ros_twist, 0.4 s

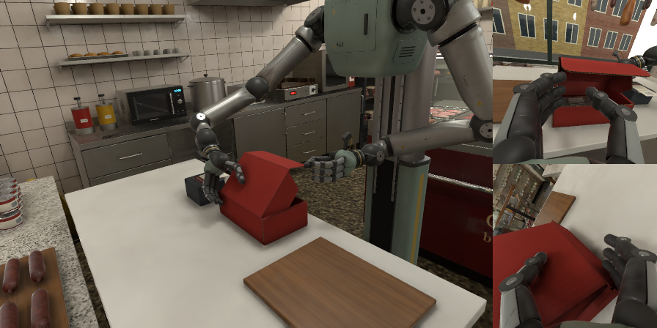R 605 -6 965, 3 86 -50, 71 -37 -60, 90, tips 0 -55 145, 23 53 147, 0 53 147, -23 53 146. L 371 110 1019, 100 -2 3, -2 -100 5, 31, tips 0 26 145, 23 -22 147, 0 -22 147, -23 -22 147. Base. Camera 886 822 1354, -37 -87 -33, -91 41 -8

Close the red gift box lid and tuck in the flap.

right_twist: {linear: {x: -0.002, y: -0.004, z: -0.001}, angular: {x: 0.00, y: 0.01, z: -0.02}}
right_gripper: {position: 0.091}
right_thumb: {thumb_x: 0.000, thumb_y: 0.000, thumb_z: 0.000}
right_index: {index_x: 0.000, index_y: 0.000, index_z: 0.000}
right_middle: {middle_x: 0.000, middle_y: 0.000, middle_z: 0.000}
right_ring: {ring_x: 0.000, ring_y: 0.000, ring_z: 0.000}
left_twist: {linear: {x: -0.013, y: -0.176, z: 0.136}, angular: {x: 0.07, y: -0.14, z: -0.07}}
left_gripper: {position: 0.029}
left_thumb: {thumb_x: 0.000, thumb_y: -0.003, thumb_z: 0.000}
left_index: {index_x: 0.000, index_y: 0.000, index_z: 0.000}
left_middle: {middle_x: 0.000, middle_y: 0.000, middle_z: 0.000}
left_ring: {ring_x: 0.000, ring_y: 0.000, ring_z: 0.000}
cmd_vel: {linear: {x: 0.000, y: 0.000}, angular: {z: 0.000}}
